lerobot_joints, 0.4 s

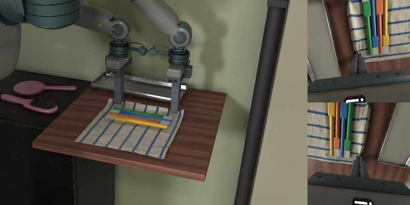R joints 98 -16 133 98 88 48 9, 577 -385 22, 0 -1 -100, 100 4 0, 2. L joints 75 -10 -101 67 -101 77 -9, 569 -185 21, 0 0 -100, -100 -3 0, 2. Torso joints 799. Base. Camera -622 -663 641, 86 25 -44, 31 -95 5
{"right_j1.pos": 97.6, "right_j2.pos": -16.4, "right_j3.pos": 133.2, "right_j4.pos": 98.3, "right_j5.pos": 88.1, "right_j6.pos": 48.1, "right_j7.pos": 9.4, "right_grip.pos": 1, "left_j1.pos": 75.5, "left_j2.pos": -10.4, "left_j3.pos": -100.6, "left_j4.pos": 66.5, "left_j5.pos": -100.7, "left_j6.pos": 77.3, "left_j7.pos": -8.5, "left_grip.pos": 1, "t1.pos": 798.5, "forward.pos": 0.0, "left.pos": 0.0, "turn_left.pos": 0.0}

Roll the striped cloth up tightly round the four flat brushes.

{"right_j1.pos": 98.0, "right_j2.pos": -16.6, "right_j3.pos": 133.0, "right_j4.pos": 99.0, "right_j5.pos": 87.9, "right_j6.pos": 48.4, "right_j7.pos": 9.1, "right_grip.pos": 0, "left_j1.pos": 75.9, "left_j2.pos": -10.3, "left_j3.pos": -100.4, "left_j4.pos": 67.3, "left_j5.pos": -100.4, "left_j6.pos": 77.8, "left_j7.pos": -8.1, "left_grip.pos": 0, "t1.pos": 798.7, "forward.pos": 0.0, "left.pos": 0.0, "turn_left.pos": 0.0}
